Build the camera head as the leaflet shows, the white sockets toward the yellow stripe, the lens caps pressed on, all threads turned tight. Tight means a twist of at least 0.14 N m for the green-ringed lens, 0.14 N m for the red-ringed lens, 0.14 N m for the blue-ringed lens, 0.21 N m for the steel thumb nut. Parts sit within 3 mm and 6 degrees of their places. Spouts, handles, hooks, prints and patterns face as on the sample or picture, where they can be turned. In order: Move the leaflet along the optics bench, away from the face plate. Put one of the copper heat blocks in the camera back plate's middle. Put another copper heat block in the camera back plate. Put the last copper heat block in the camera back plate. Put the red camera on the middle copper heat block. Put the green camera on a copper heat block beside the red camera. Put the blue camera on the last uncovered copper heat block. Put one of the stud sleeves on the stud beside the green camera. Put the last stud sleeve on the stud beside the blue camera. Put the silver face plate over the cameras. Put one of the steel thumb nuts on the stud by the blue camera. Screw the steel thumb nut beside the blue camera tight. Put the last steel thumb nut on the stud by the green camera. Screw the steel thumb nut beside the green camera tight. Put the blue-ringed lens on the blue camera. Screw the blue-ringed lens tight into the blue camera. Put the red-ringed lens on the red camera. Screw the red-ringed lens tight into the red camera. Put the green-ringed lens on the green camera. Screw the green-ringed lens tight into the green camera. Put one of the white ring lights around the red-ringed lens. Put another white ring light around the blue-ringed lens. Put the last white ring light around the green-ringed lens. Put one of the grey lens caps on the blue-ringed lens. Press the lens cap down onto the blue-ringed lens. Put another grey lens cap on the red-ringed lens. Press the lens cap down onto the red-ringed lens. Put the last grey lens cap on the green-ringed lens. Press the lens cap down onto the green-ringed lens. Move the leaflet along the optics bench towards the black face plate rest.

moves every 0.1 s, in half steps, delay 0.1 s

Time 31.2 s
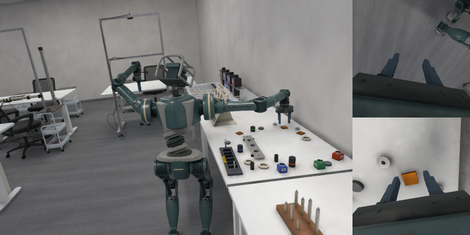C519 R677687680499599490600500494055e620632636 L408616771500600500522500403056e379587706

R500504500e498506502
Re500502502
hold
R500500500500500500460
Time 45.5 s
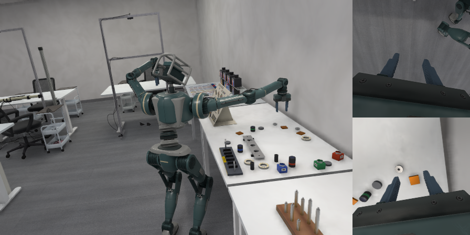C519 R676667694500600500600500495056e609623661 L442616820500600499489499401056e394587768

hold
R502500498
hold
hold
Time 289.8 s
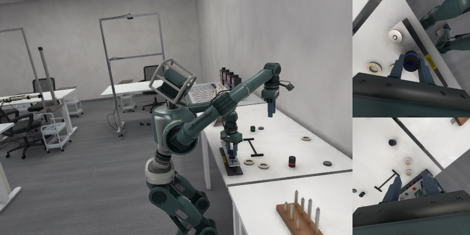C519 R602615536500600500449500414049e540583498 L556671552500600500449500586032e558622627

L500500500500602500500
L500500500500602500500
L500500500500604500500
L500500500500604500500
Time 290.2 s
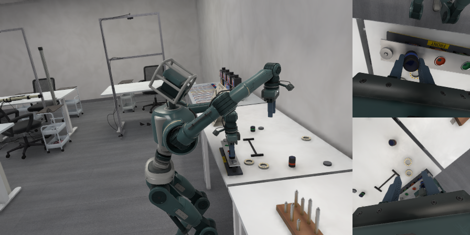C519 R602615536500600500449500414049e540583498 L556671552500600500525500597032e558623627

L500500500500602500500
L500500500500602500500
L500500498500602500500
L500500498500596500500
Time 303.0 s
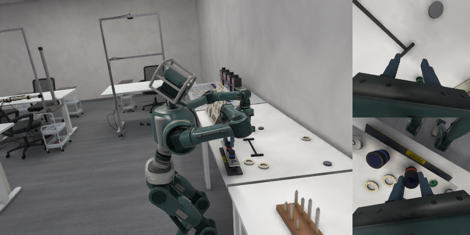C519 R555669573499600500431500573032e556610498 L596667638500600500450500587049e545626692

R500502500500588498500
R500502500500602498500
R500502500500602500500e492480501
R500502500500602500500
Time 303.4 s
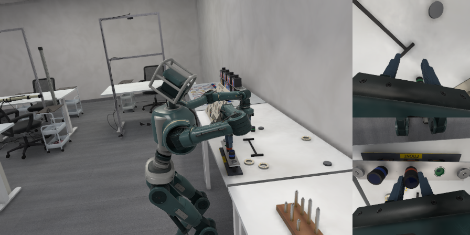C519 R555669573499600500486500599032e556607498 L596667638500600500450500587049e545626692

R500502500500602498500
R500502500500604498500e492478503
R500502500500604500500
R500502500500602500500
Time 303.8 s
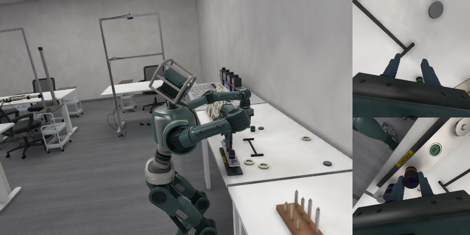C519 R555669573499600500568501573032e553601499 L596667638500600500450500587049e545626692

R500502500500602500500e491474506
R498500500500604500500
R498500500500604500500
R498500500500602500500e488474510
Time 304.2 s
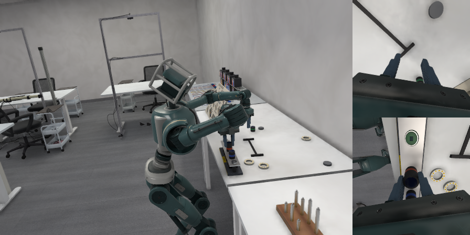C519 R555669573500600500599500513032e552597499 L596667638500600500450500587049e545626692

R498500500500602500500
R498500502500604500500
R498500502500604502500e488472512
R498500502500602502500
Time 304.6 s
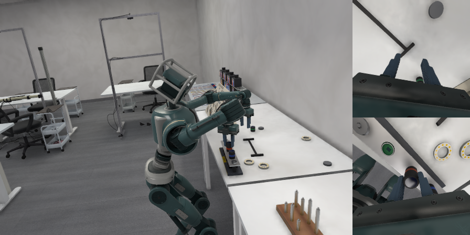C519 R555669573500600500573500432032e548590502 L596667638500600500450500587049e545626692

R498500502500602500500
R498500502500602500500e482470515
R499500504502602502500
R499500504502604502500
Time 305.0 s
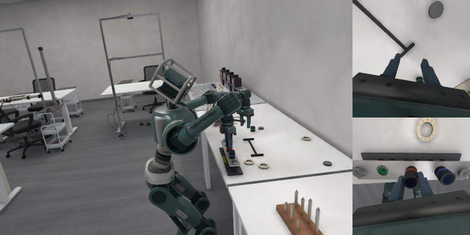C519 R555670573500600499504499400032e545583505 L596667638500600500450500587049e545626691

R499500504502604502500e479466520
R499500504502602500500
R499498504502602500500
R501498504502602502500
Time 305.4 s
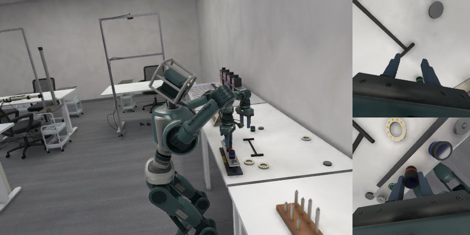C519 R555670573500600499439499421032e541578509 L596667638500600500450500587049e545626691

R501498506502596500500
R501498506502560500500
hold
hold
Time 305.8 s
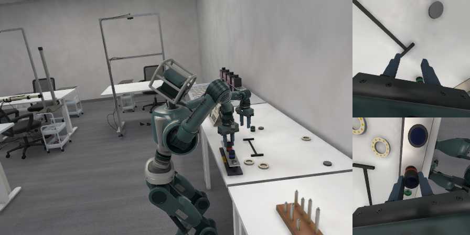C519 R555670573499600499406499466032e536572514 L596667638500600500450500587049e545626691

R501500504502456500510
R500500502502414500500
R500500498500400500500
R499500496500400500500
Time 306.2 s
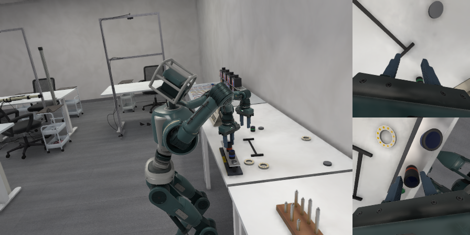C519 R555670573499600499435499424042e541577509 L596667638500600500450500587049e545626692

R500500498500400500500e520530476
R500500498500400500500
R500502498500400500500
R500502500500400500500
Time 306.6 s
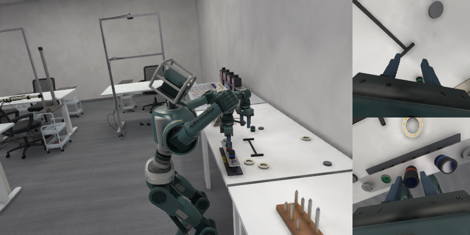C519 R555670573499600499506499400042e545584504 L596667638500600500450500587049e545626692

R500500500500400500500e514526487
R500500500500400500500
R500500500500400500500
R502500498500400500500e512524490
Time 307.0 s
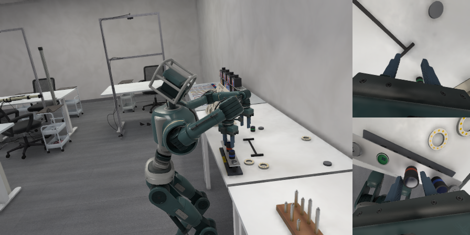C519 R555670573499600499567500426042e548589502 L596667638500600500450500587049e545626692

R502500500500400500500
R498502500500400500500
R500502500500400500500
R500500498500400500500e507520495
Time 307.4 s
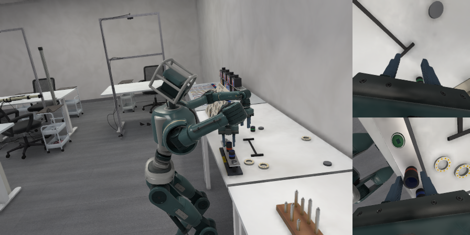C519 R555670573500600500600501503042e551597499 L596667638500600500450500587049e545626692

R500500500500400500500
R500500500500400500500
R500500500500400500500e508520497
R500500500500400500500
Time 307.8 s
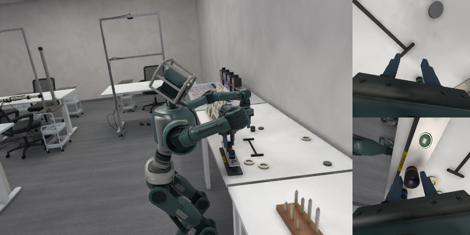C519 R555670573500600500576500564042e553600498 L596667638500600500450500587049e545626692

R500500500498400500500
R500500500500400502500e508520499
R500502500500400502500
R500502500500406500500
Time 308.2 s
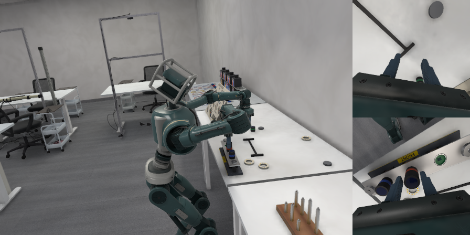C519 R555669573499600500510500599042e554605498 L596667638500600500450500587049e545626692

R500500500500432500500e502506500
R500500500500460500486
hold
R500500500500506500500
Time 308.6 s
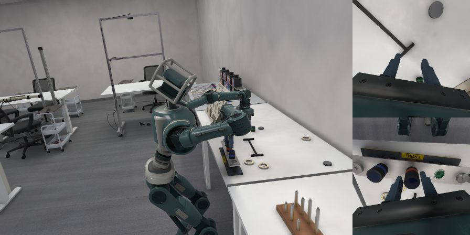C519 R555670573499600500466500594033e555607498 L596667638500600500450500587049e545626692

R500500500500544500500
R500500500500582500500
R500500500500598500500
R500500500500600500500e490474504
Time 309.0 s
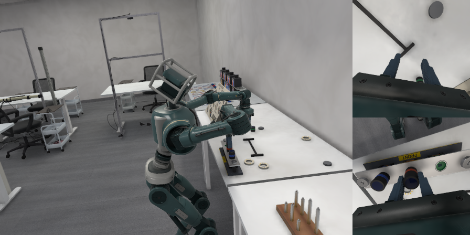C519 R555670573499600500508500600032e555606498 L596667638500600500450500587049e545626692

R500500498500602500500
R500500498500602500500
R500500498498600500500
R500500500498600500500e493476507
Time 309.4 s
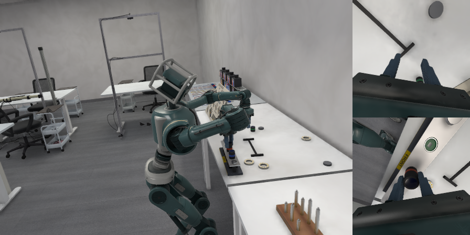C519 R555670573499600500575500566032e553601498 L596667638500600500450500587049e545626692

R500500498500602500500
R498500498500602500500
R498498498498600500500e489474508
R498498500498600500500
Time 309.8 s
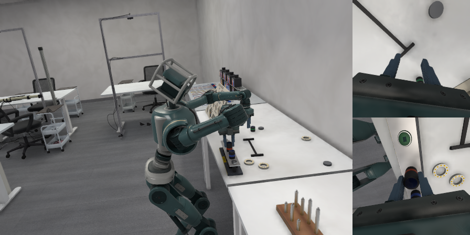C519 R555670573499600500600501495032e551597499 L596667638500600500450500587049e545626692

R498498500498600500500e488472510
R498498498500600500500
R500498498500600500500
R498498500500602500500e484468515
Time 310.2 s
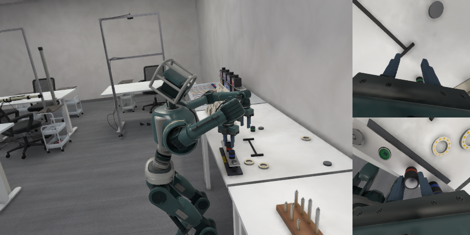C519 R555670573500600500561500421032e548590501 L596667638500600500450500587049e545626692

R498498500500602500500
R498498500500600500500
R498498500500600502500e481468517
R498498502500600502500
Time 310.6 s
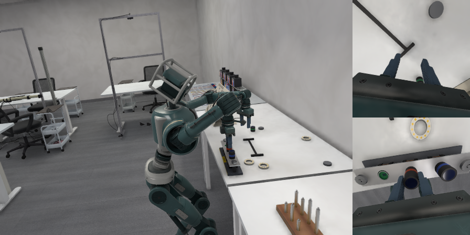C519 R555670573500600500488499401032e544583505 L596667638500600500450500587049e545626691

R498498502500600500500
R498498502500600500500
R498498502502600500500
R498496502502600500500
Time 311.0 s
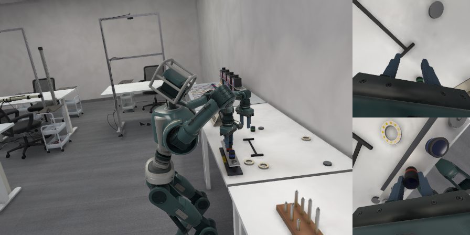C519 R555670573500600499429499430032e541578509 L596667638500600500450500587049e545626691

R498496502502600502500
R499496504502594500500e471466531
R501496504500558500500
R500496502500520500500
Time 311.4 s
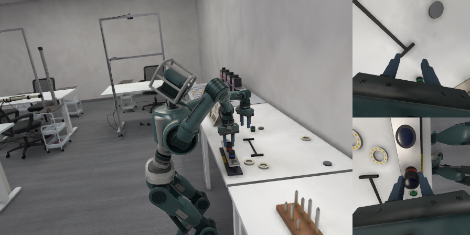C519 R555670573500600499400499493032e535571515 L596667638500600500450500587049e545626691

hold
hold
R500496502500452500510
R500496502500406500500
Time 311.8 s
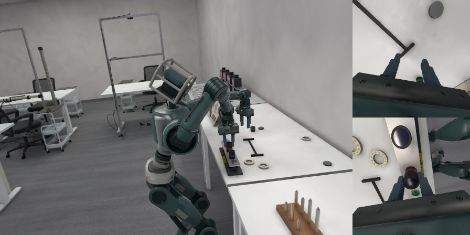C519 R555670573499600499400499492032e534570516 L596667638500600500450500587049e545626692

R500498500500392500500
R500502498500392500500
R500502498500392500500
R500502498500392500500
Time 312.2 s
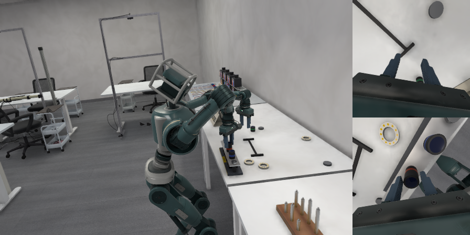C519 R555670573499600500446499416042e542579507 L596667638500600500450500587049e545626692

R500502500500392500500e519530483
R500500500500392500500
R500500500500392498500
R500502498500392500500
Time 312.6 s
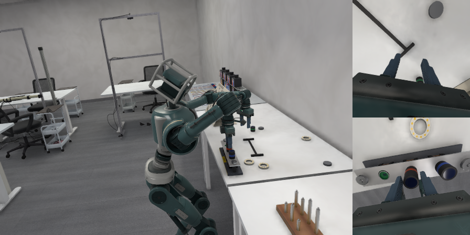C519 R555670573499600500516500401042e545585504 L596667638500600500450500587049e545626692

R500502498500392500500e514528487
R500500500500394500500
R498500500500392500500
R500500500500392500500
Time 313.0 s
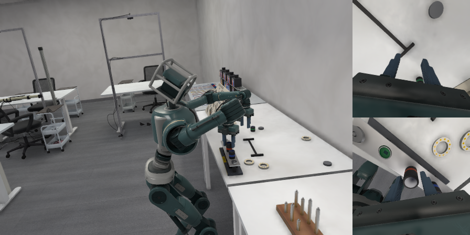C519 R555670573499600500589500454042e550593500 L596667638500600500450500587049e545626692

R500500500500392500500e511524494
R500500500500392500500
R500500500500392500500
R500502498500392500500e508520497
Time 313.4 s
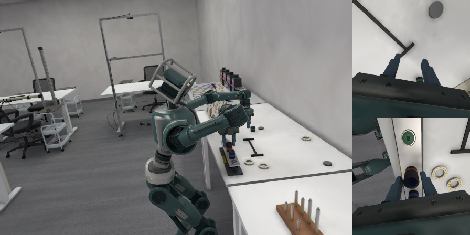C519 R555670573500600500597501524042e552598499 L596667638500600500450500587049e545626692

R500502498500392500500
R500500500500392500500
R500500500500392500500e508520499
R500500500500392500500
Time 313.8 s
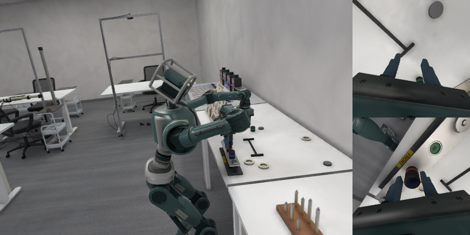C519 R555670573499600500548500588042e554603498 L596667638500600500450500587049e545626692

R500500500498392500500
R500500500500392500500e506518501
R500500500500392500500
R500500500500396500500
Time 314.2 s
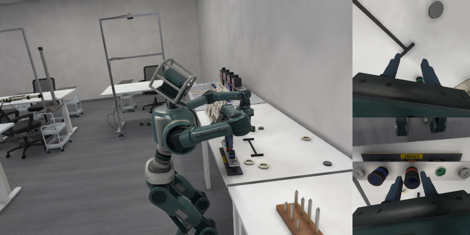C519 R555670573500600500468500595042e555607497 L596667638500600500450500587049e545626692

R500500500500424500500
R500500500500458500486
hold
R500500500500506500500
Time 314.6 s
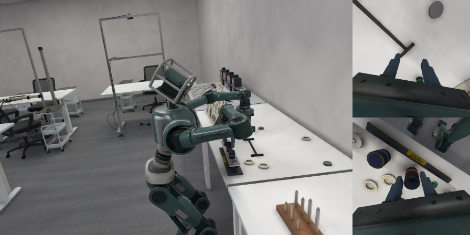C519 R555670573500600500427500569033e556611497 L596667638500600500450500587049e545626692

R500500500500546500500e496488501
R500500500500584500500
R500500500500602500496e492476503
R500500500500604500500
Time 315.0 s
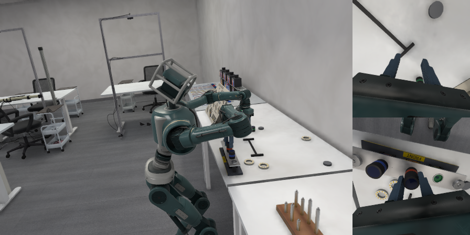C519 R555670573500600500463500593032e556609497 L596667638500600500450500587049e545626692

R502500500500602500500
R502500500500602500500e492478503
R502500498500604500500
R502500498498604500500
